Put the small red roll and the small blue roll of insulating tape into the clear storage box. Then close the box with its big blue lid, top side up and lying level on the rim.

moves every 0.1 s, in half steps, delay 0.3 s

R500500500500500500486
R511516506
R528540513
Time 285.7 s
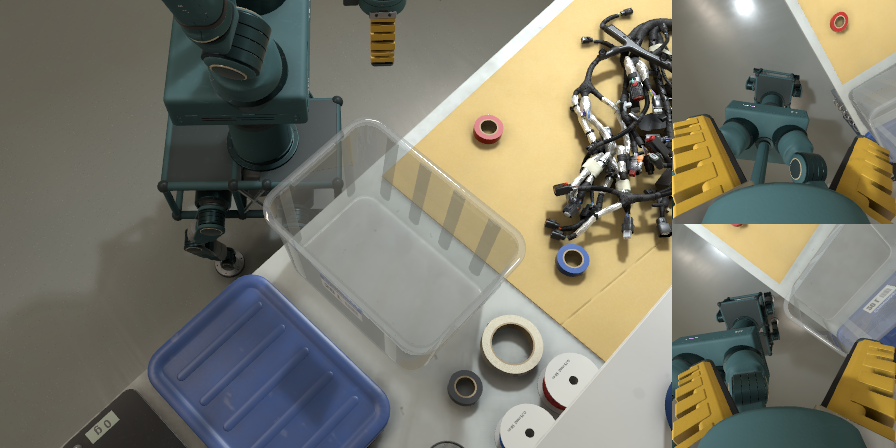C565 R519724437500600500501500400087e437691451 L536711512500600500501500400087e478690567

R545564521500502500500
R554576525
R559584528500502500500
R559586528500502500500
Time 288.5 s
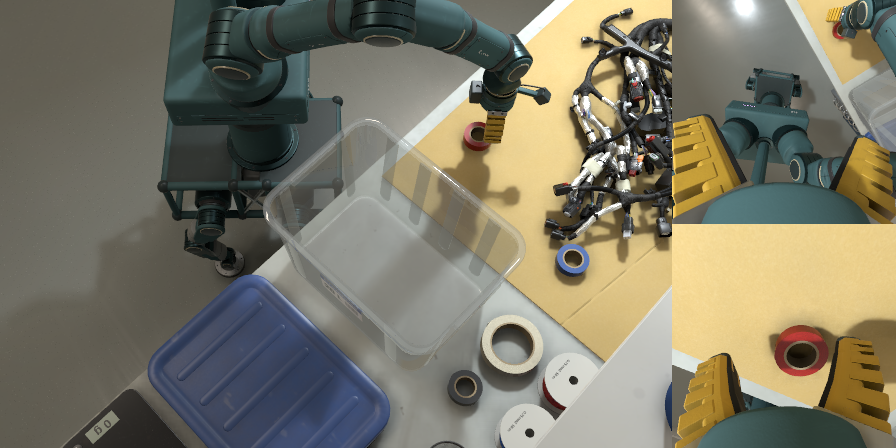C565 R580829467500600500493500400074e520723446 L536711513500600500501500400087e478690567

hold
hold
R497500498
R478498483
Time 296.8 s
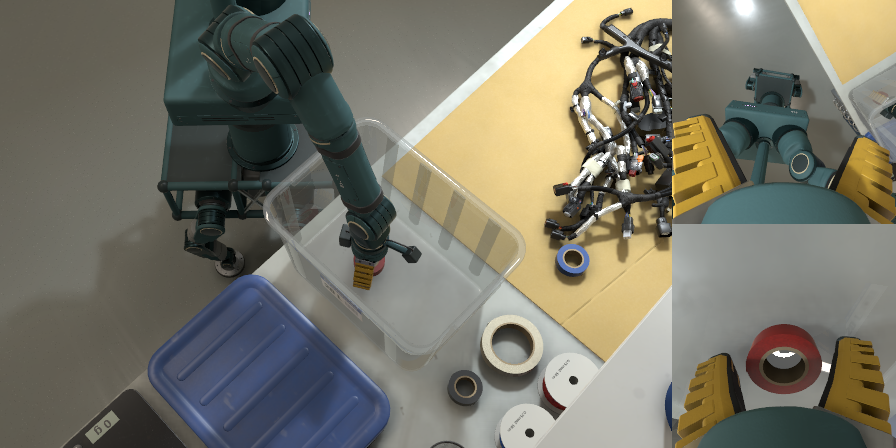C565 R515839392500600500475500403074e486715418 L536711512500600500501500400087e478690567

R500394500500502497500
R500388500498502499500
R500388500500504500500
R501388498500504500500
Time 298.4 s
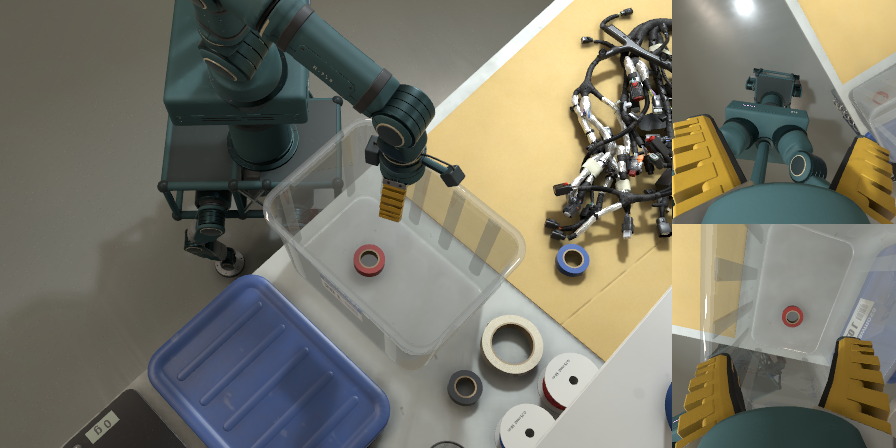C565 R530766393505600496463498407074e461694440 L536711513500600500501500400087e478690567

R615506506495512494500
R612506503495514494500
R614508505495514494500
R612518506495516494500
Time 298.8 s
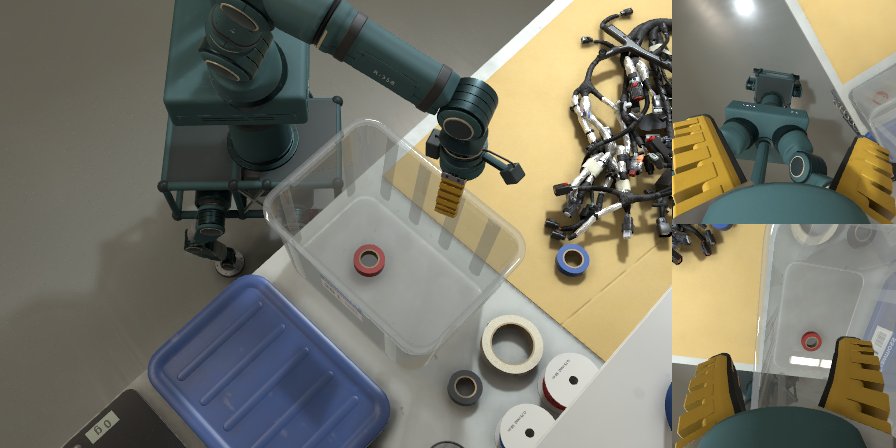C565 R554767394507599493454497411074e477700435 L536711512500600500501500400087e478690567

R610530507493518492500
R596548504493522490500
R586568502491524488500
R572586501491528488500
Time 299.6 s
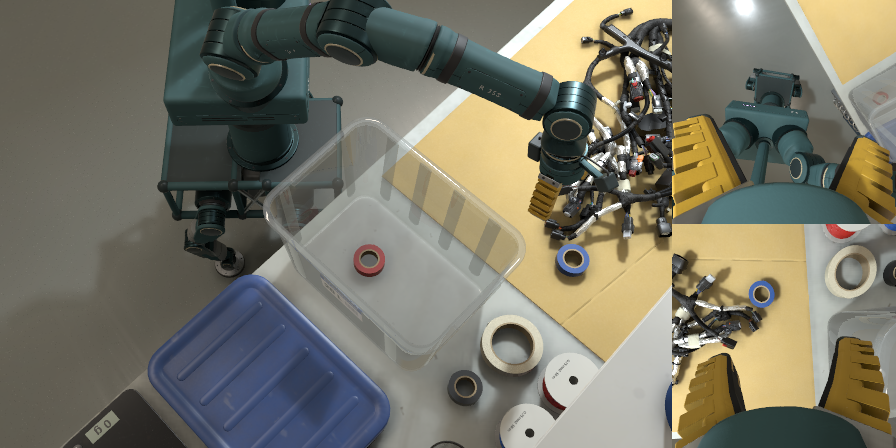C565 R595781396514597482431496428074e511720435 L536711512500600500501500400087e478690567

R542606497491526488500
R535606493493520492500
R524604491495514494500
R515588486
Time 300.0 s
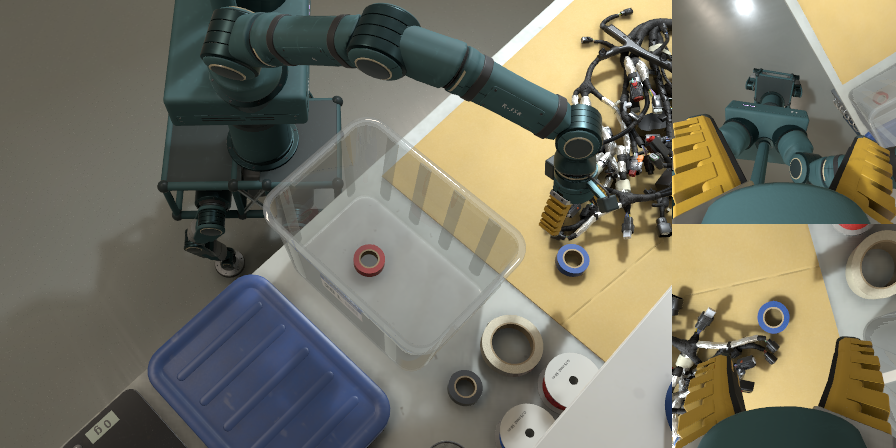C565 R606802397516595472417498444074e522732437 L536711513500600500501500400087e478690567

R508568489
R503538492498502499500
hold
R500500500
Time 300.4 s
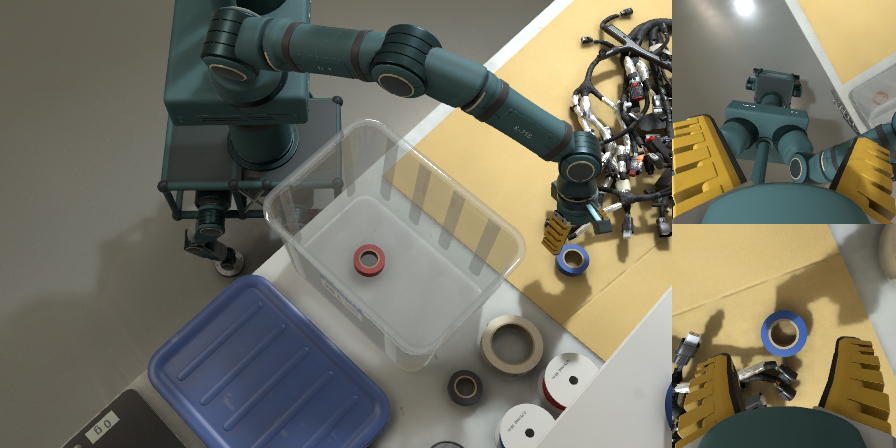C565 R612823395517593467412500453074e530746438 L536711512500600500501500400087e478690567

hold
R501504498
R505524494
R507544490
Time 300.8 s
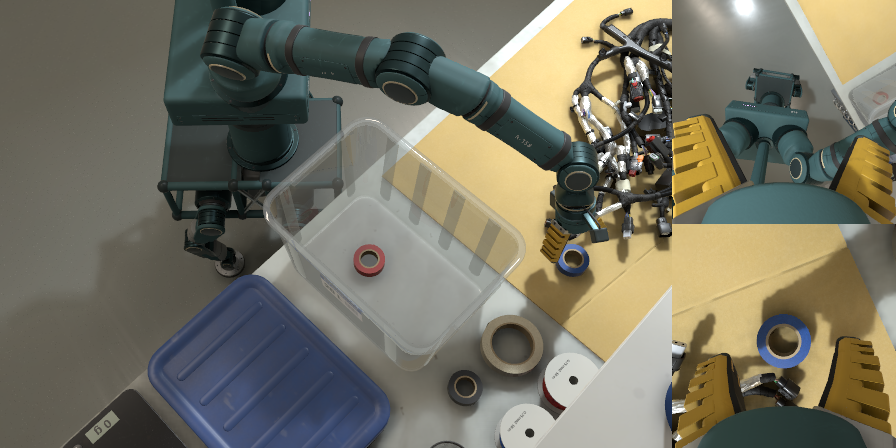C565 R612828394517593466411500454074e532749438 L536711513500600500501500400087e478690567

R510550487
R510542487500500500475
R504526491
hold
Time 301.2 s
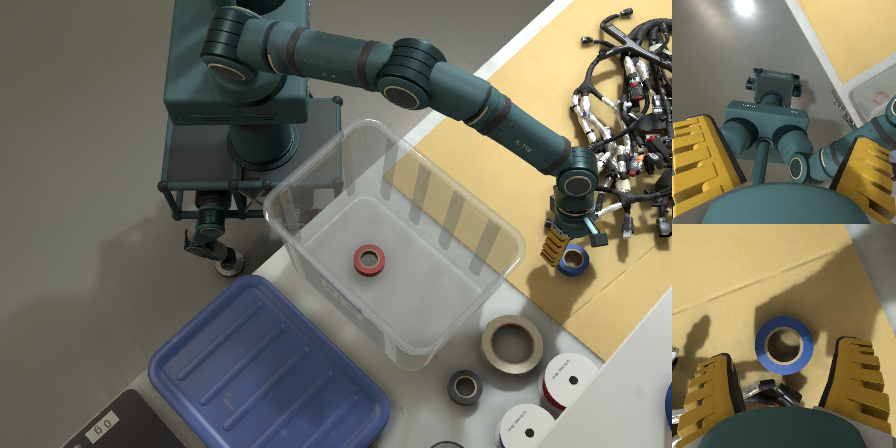C565 R613832393517593467411500454074e533754438 L536711513500600500501500400087e478690567

R501500498
hold
hold
R500500500
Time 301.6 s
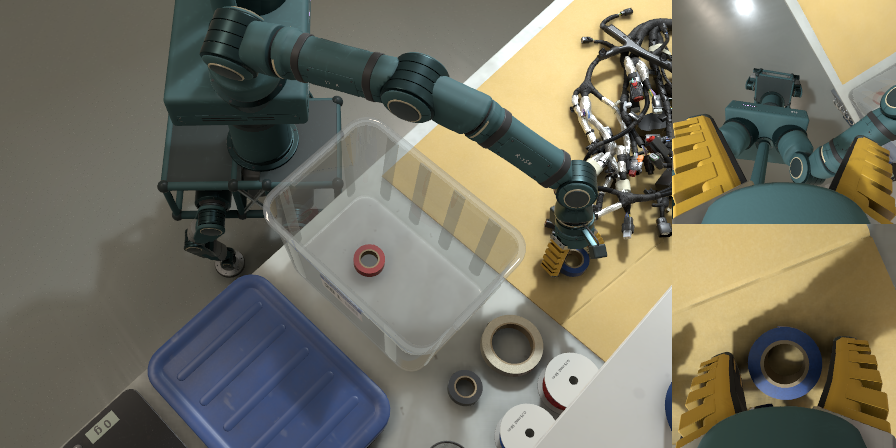C565 R614838392517593467411500454063e534760437 L536711512500600500501500400087e478690567

R500500500500500500492
hold
hold
R498466499
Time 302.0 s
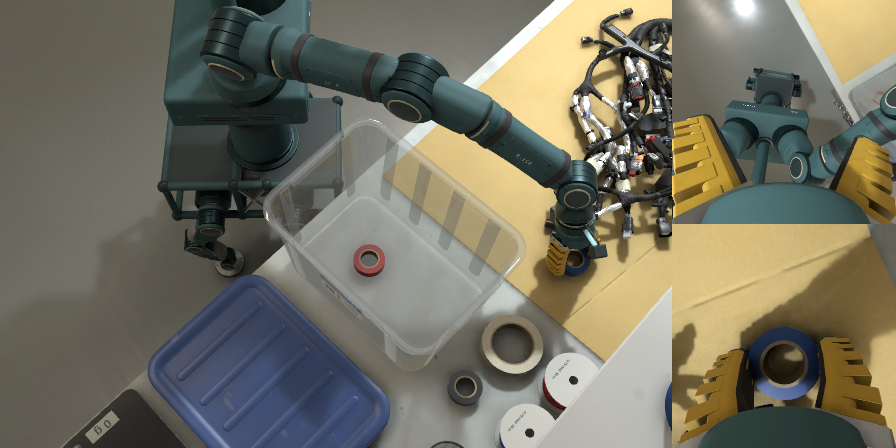C565 R615838391517593467411500454054e534760437 L536711512500600500501500400087e478690567

R494430498500498500500
R490400497500496500500
R482392497500494500500
R479386495500492500500
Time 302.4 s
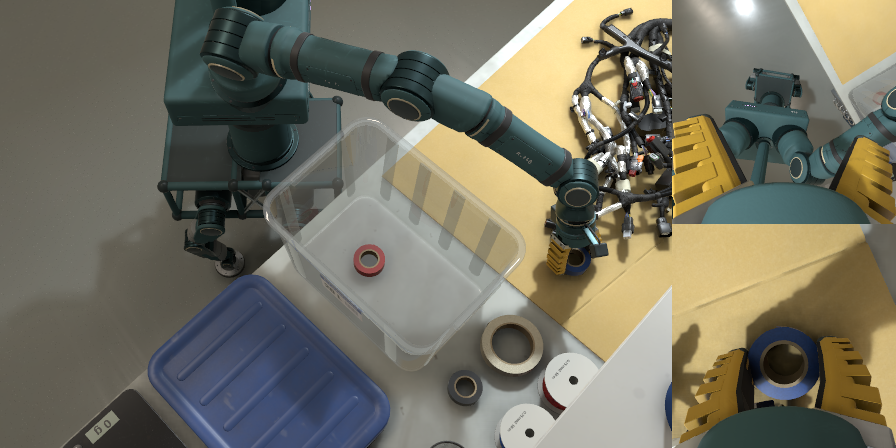C565 R615834391517593466411500454054e534759437 L536711512500600500501500400087e478690567

R476384495500490500500
R475384494502490501500
R475388494502490501500
R475388494500490500500
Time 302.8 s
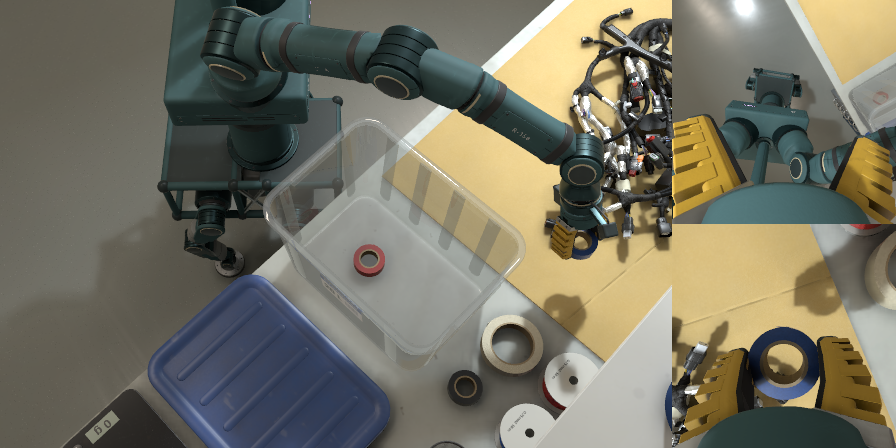C565 R611812390519592467414500450054e528743436 L536711512500600500501500400087e478690567

R475388494500490500500
R469390492500490500500
R458396489500490500500
R433422483500490500500e431440486
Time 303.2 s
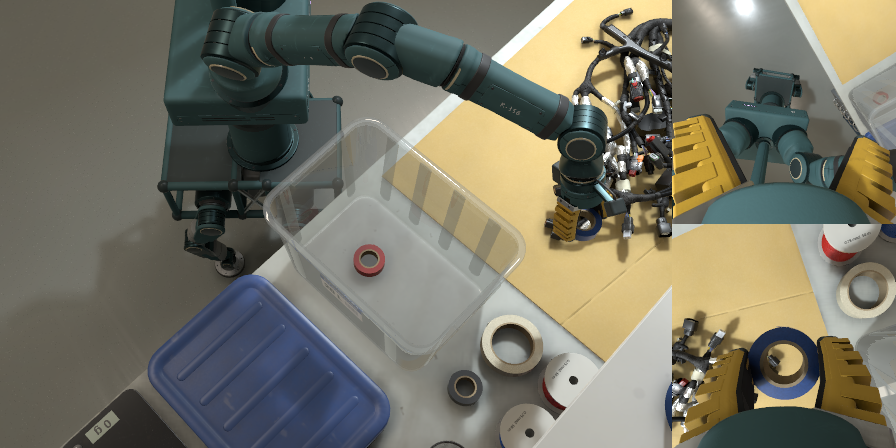C565 R605788389522593469418500443054e519729436 L536711512500600500501500400087e478690567

R409448478502492501500
R391474472502492501500
R389492472500494500500
R389504472499494502500
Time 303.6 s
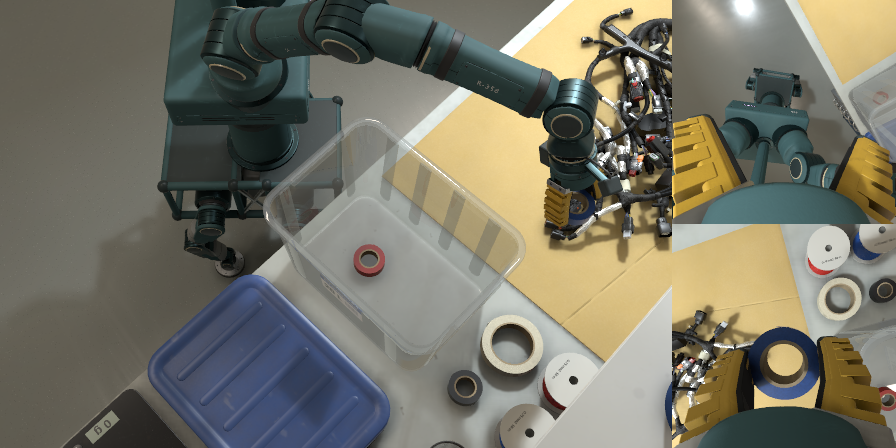C565 R595770386524592470422500437054e508717435 L536711513500600500501500400087e478690567

R389506472500494503500
R389504472502494501500
R387502471502494501500
R389502472500494500500
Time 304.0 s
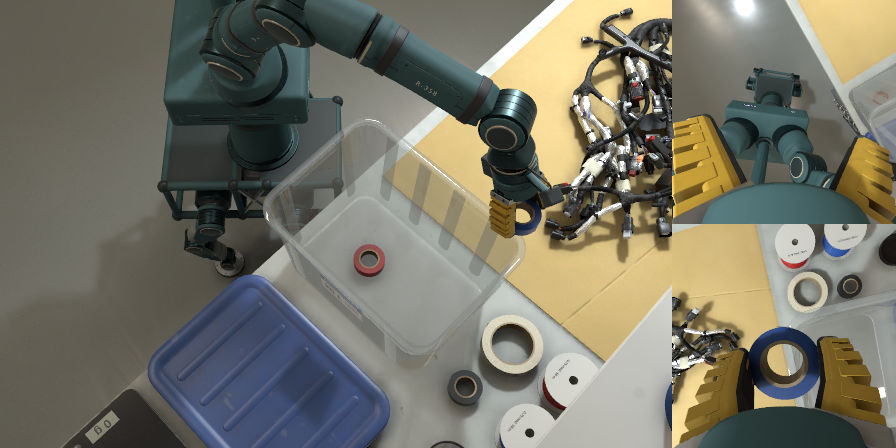C565 R572768381525592471425500434054e489705433 L536711513500600500501500400087e478690567

R393502473500494500500
R408502476500496500500
R432502482502496501500
R463502490
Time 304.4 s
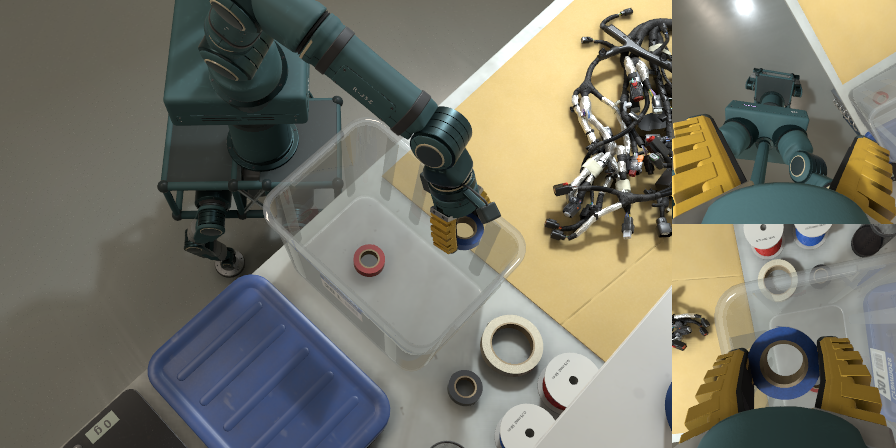C565 R548769375527592473428500430054e472698434 L536711512500600500501500400087e478690567

hold
hold
R500500500
R500506500
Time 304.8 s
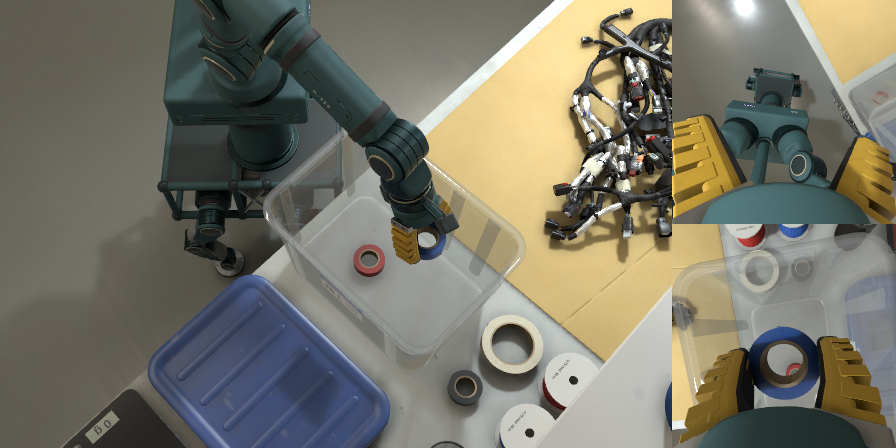C565 R536769371527593474430500429054e463696437 L536711512500600500501500400087e478690567

R500530500
R500560500
R500584500
R500596500
R500602500
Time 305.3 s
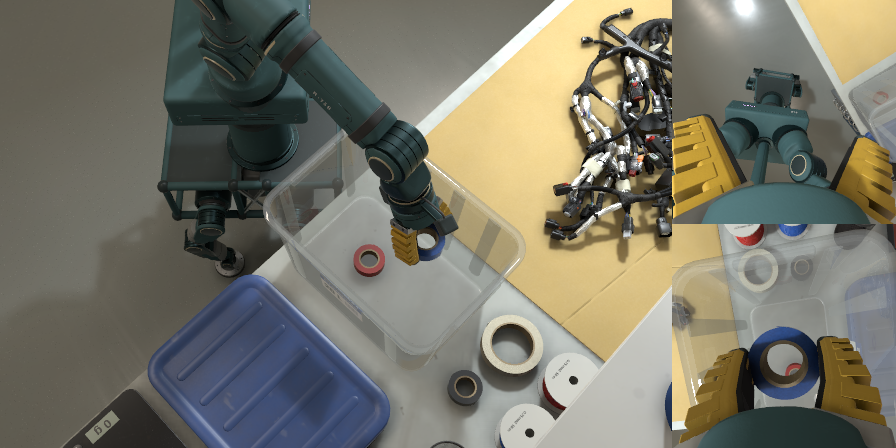C565 R536771371527593474430500429054e464696436 L536711513500600500501500400087e478690567

R500606500
R500606500
R500604500
R499604502
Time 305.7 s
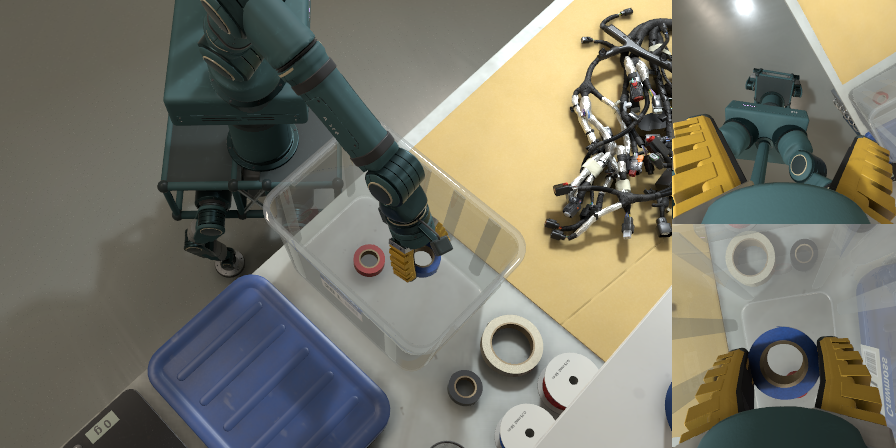C565 R536790371527593474430500429054e471699432 L536711513500600500501500400087e478690567

R499602502
R500598500498500499504
R500592500
R499574502
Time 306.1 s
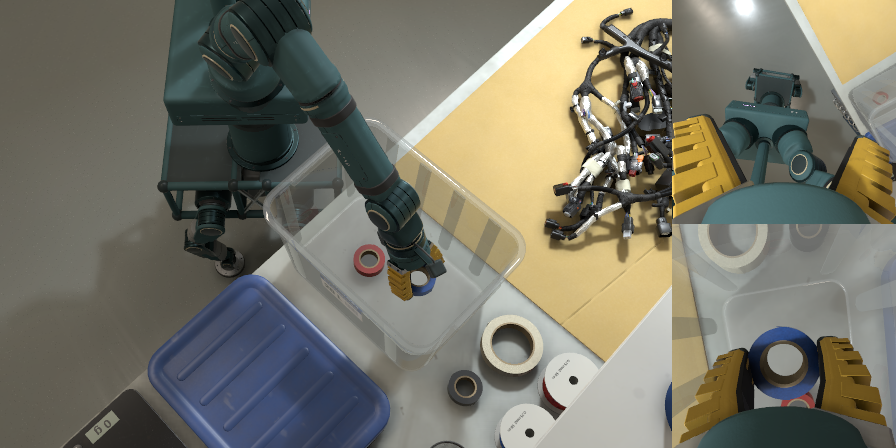C565 R536813371527593474430500429054e480707425 L536711513500600500501500400087e478690567

R499554502
R500538500
R500532500500500500520
R500520500
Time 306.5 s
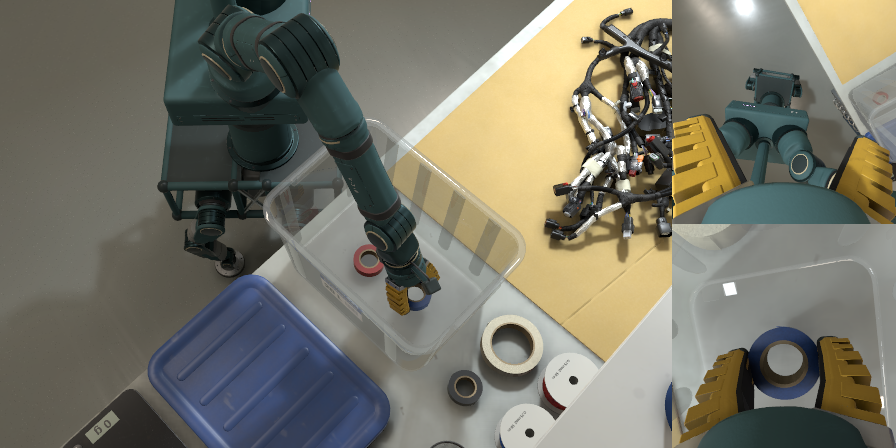C565 R536831371527593474430500429054e489717418 L536711512500600500501500400087e478690567

hold
R500500500
hold
hold
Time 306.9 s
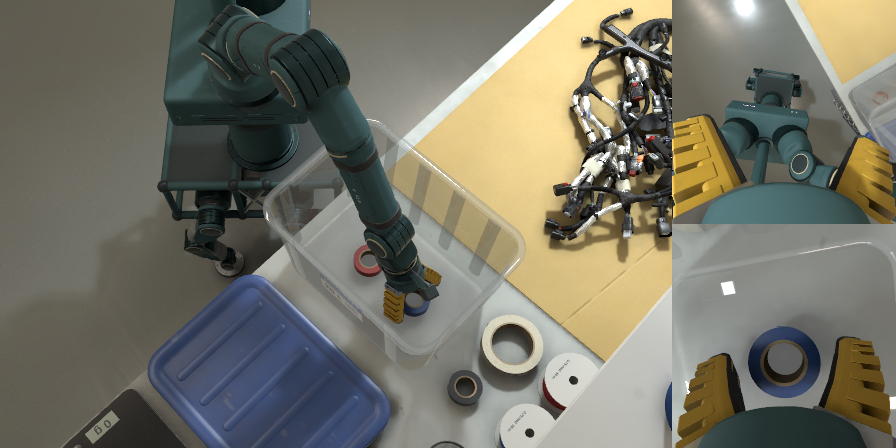C565 R536838371527593474430500429074e492721416 L536711512500600500501500400087e478690567

R500468500
R500432500
R500400500
R499392502503502500500
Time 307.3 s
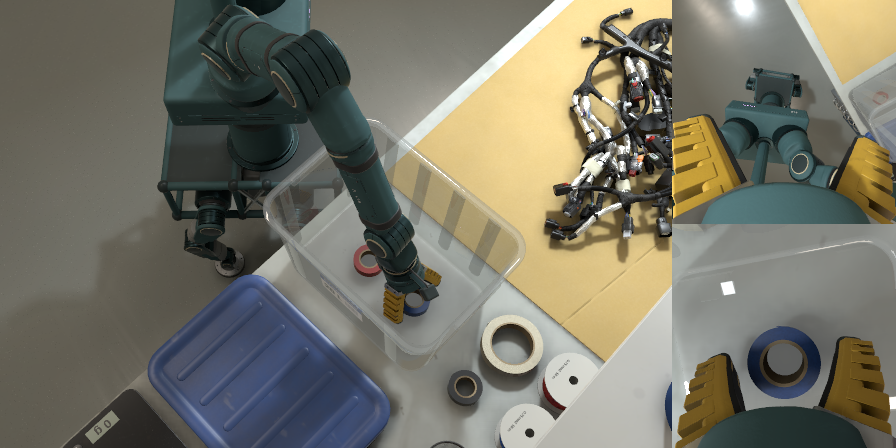C565 R536838371527593473430500429074e492721416 L536711512500600500501500400087e478690567

R501386498
R501386498
R500386500
R500388500501502498500
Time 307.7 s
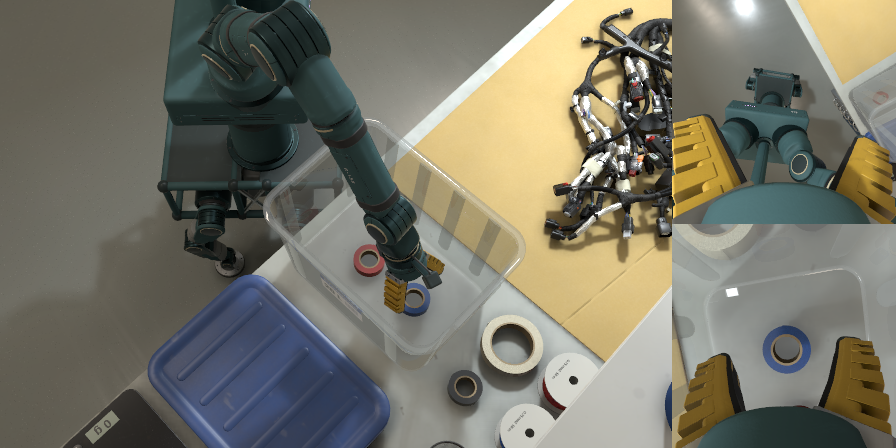C565 R536820372527593474429501429074e484710422 L536711513500600500501500400087e478690567

R500388500
R498384499501502498500
R486390499501502498500
R467398498504506495500
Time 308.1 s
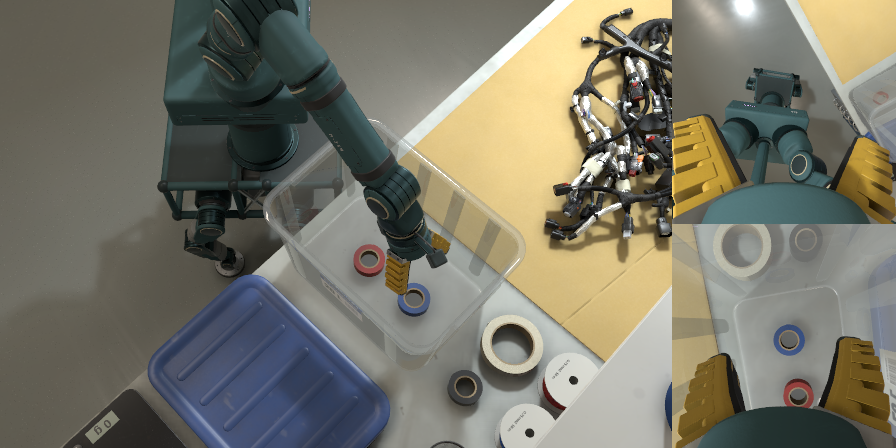C565 R536797371527593474429501430074e473701430 L536711513500600500501500400087e478690567

R437422498506510492500
R409446495509512492500
R392474495510512490500
R389494495510512487500
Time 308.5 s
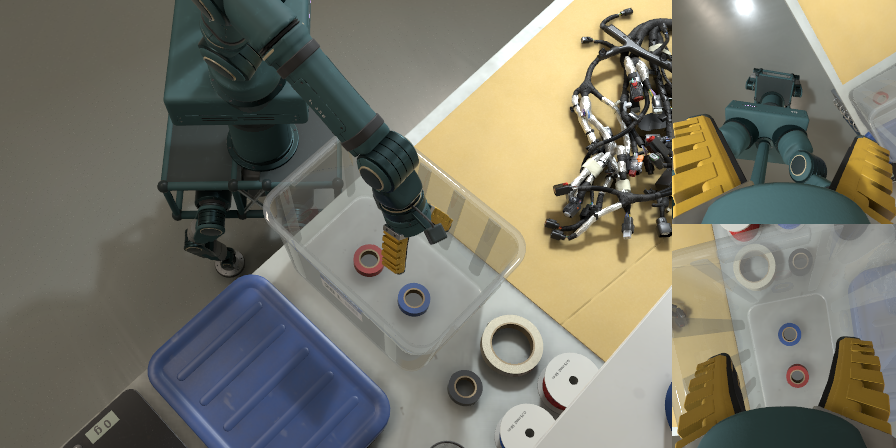C565 R533773371529592475427504432074e462695437 L536711513500600500501500400087e478690567

R385504494510514487500e450488537
R385504494510514487500
R386504495511514488500
R386504495511514488500
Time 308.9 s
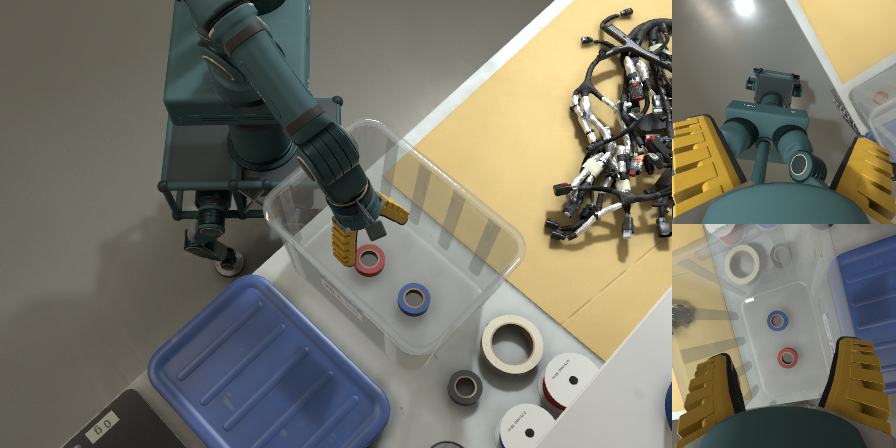C565 R512766370534591478422514439074e448692444 L536711513500600500501500400087e478690567

R385504494510514490500
R386504495508514489500
R386508495510516487500
R389514495512516487500
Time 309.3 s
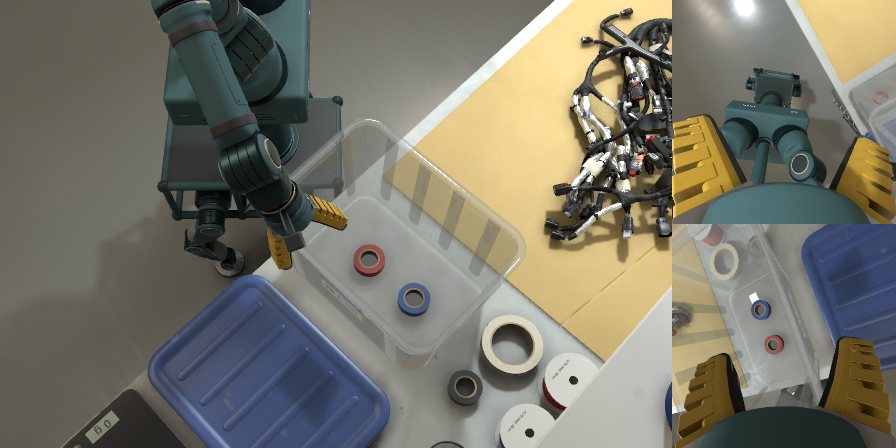C565 R488767369540589481418525448074e439691451 L536711512500600500501500400087e478690567

R395528494514518485500
R402542495515522484500
R422546497515522484500
R447544498512518487500e543508452
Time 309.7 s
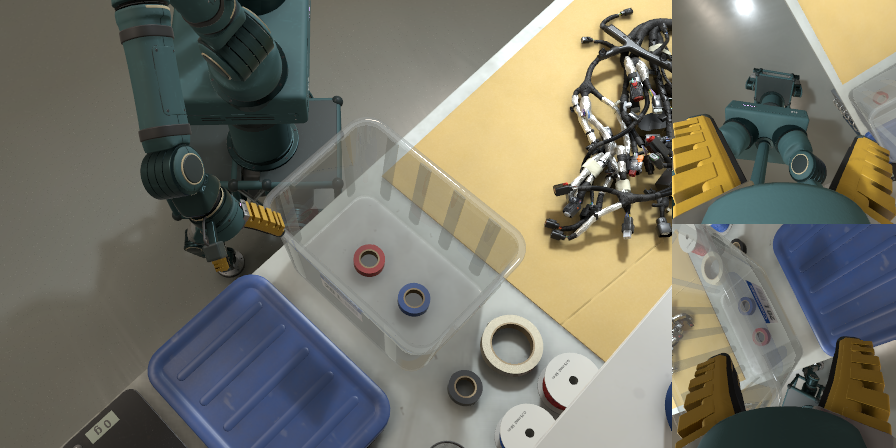C565 R465769368547587482416537460074e433691453 L536711513500600500501500400087e478690567

R458544499511516488500e584510433
R464540498510514487500e624524413
R470536497508512489500e626542404
R472538497507512490500e597552410
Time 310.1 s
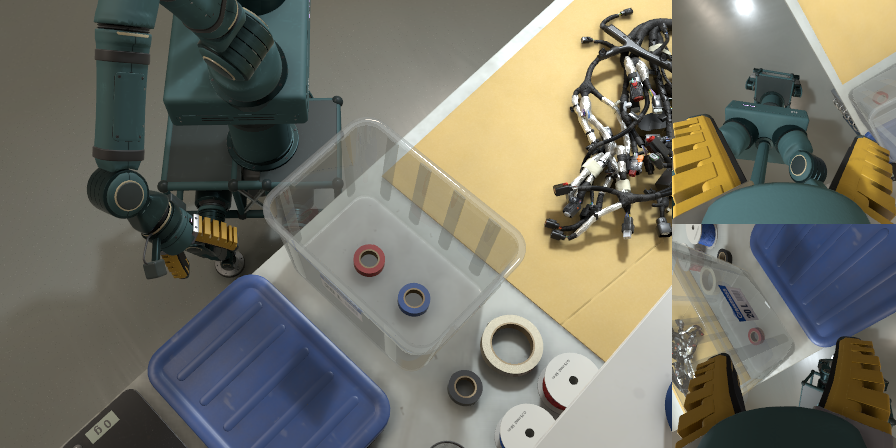C565 R448778367554582484417550476074e436693446 L535711513500600500501500400087e478690567

R475536497507512490500e556550425
R471542499510514487500
R461558499513520482500
R451574499515524479500
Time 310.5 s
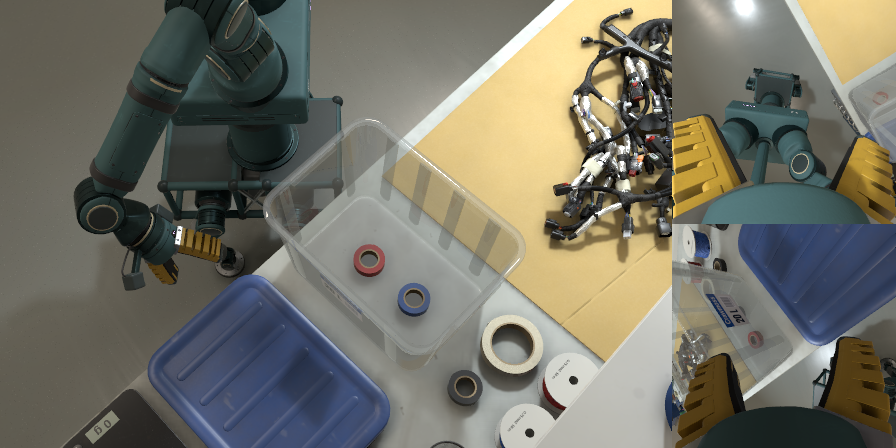C565 R442785367559579483419558487074e459700428 L536711512500600500501500400087e478690567

R448582496517526478500
R454580495515524479500
R472570491511518486500
R488556489509512492500e489556462
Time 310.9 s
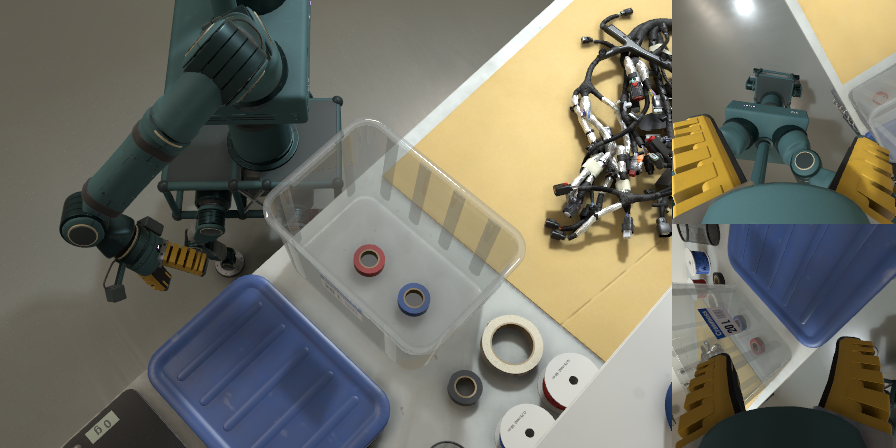C565 R434797367566573482426567503074e463714411 L536711512500600500501500400087e478690567

R499530492e497532480
Re502512494
hold
R499498502
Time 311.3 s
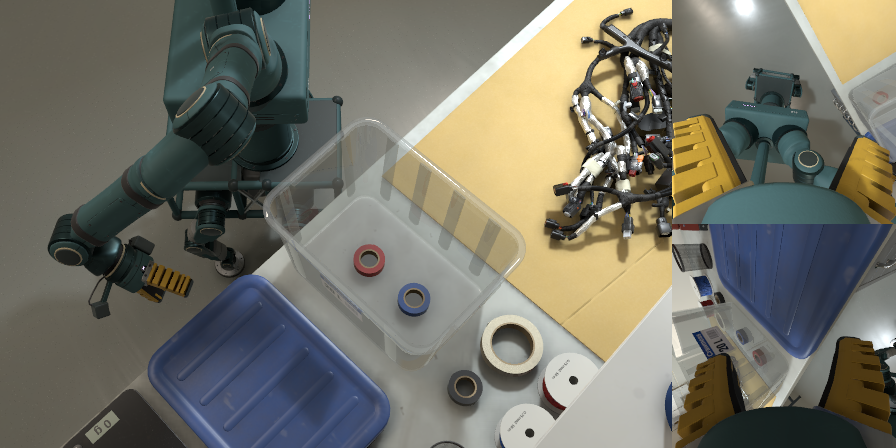C565 R427811365571567479436574518074e458730398 L536711512500600500501500400087e478690567

hold
hold
R500504500 L500506500
R500516500e500516500 L500518500e500516500
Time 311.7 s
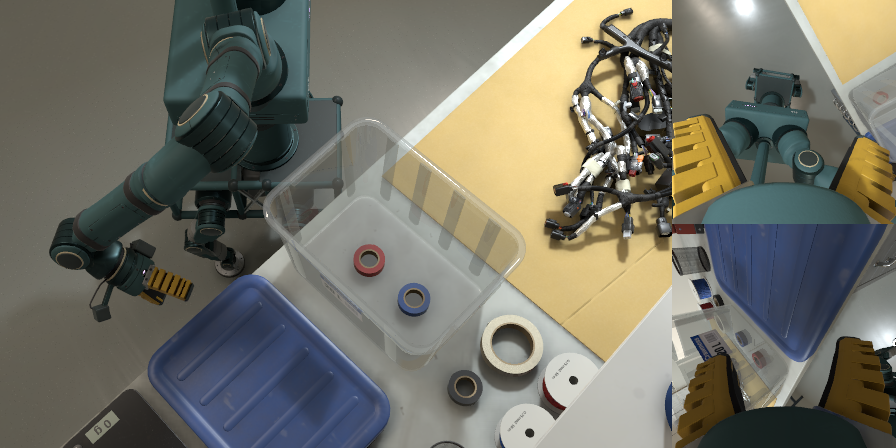C565 R427813364571567479436574519074e458731397 L536711513500600500501500400087e478690567

R500532500e500532500 L500532500e500534500
R500546500e500546500 L500544500e500544500
R500554500e498552496 L500554500e498544503
R500552500e500548497 L500552500e499544502
